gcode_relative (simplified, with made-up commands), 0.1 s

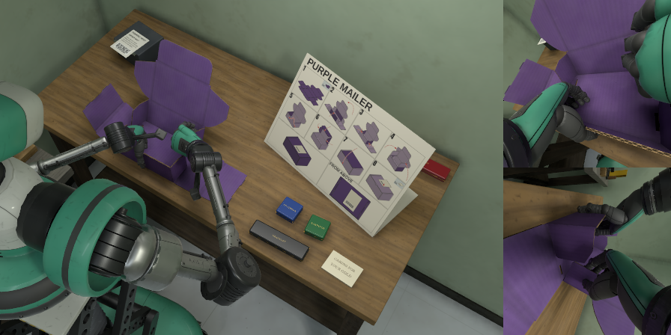R 511 -87 860, 76 5 -65, -7 100 0, 0, tips 14 45 121, 25 57 125, 4 55 123, -12 53 121, -27 57 110. L 429 41 822, -5 -9 -99, -86 -49 9, 57, tips 15 -11 125, 21 -82 126, 4 -84 126, -12 -82 122, -28 -85 109. Base. Camera -241 -602 2103, 50 22 -84, 41 -91 0

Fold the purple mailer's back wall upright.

T1 G91 G1 X1.1 Y-0.9 Z2.0
T1 M100 (thumb) -0.5 -3.5 2.2
T1 M100 (index) 0.1 2.3 1.1
T1 M100 (middle) -0.2 1.2 0.6
T2 G91 G1 X0.0 Y0.0 Z0.0 A0.0 B0.0 C0.0 S60.3
